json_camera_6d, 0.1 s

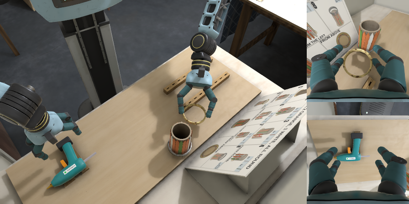R -267 104 697, 2 44 90, 76 -59 28, 91, tips 19 -54 131, 19 53 131, -19 53 131, -19 -54 131. L 133 31 795, -14 99 -7, -98 -13 12, 68, tips 19 42 131, 19 -42 132, -19 -44 131, -19 44 131. Base. Camera 777, -3 -57 -82
{"right": {"position": [-0.267, 0.104, 0.697], "rotation": [-0.651, -0.675, 0.347, 0.759, -0.588, 0.279], "gripper": 0.091, "thumb": [0.019, -0.054, 0.131], "index": [0.019, 0.053, 0.131], "middle": [-0.019, 0.053, 0.131], "ring": [-0.019, -0.054, 0.131]}, "left": {"position": [0.133, 0.031, 0.795], "rotation": [-0.114, -0.086, -0.990, -0.984, -0.127, 0.124], "gripper": 0.068, "thumb": [0.019, 0.042, 0.131], "index": [0.019, -0.042, 0.132], "middle": [-0.019, -0.044, 0.131], "ring": [-0.019, 0.044, 0.131]}, "base": [0.000, 0.000, 0.000]}

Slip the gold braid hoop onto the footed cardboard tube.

{"right": {"position": [-0.268, 0.104, 0.697], "rotation": [-0.651, -0.675, 0.348, 0.759, -0.589, 0.278], "gripper": 0.091, "thumb": [0.019, -0.054, 0.131], "index": [0.019, 0.054, 0.131], "middle": [-0.019, 0.054, 0.131], "ring": [-0.019, -0.054, 0.131]}, "left": {"position": [0.125, 0.011, 0.745], "rotation": [-0.135, -0.088, -0.987, -0.975, -0.164, 0.148], "gripper": 0.068, "thumb": [0.019, 0.042, 0.131], "index": [0.019, -0.042, 0.132], "middle": [-0.019, -0.036, 0.131], "ring": [-0.019, 0.036, 0.130]}, "base": [0.000, 0.000, 0.000]}
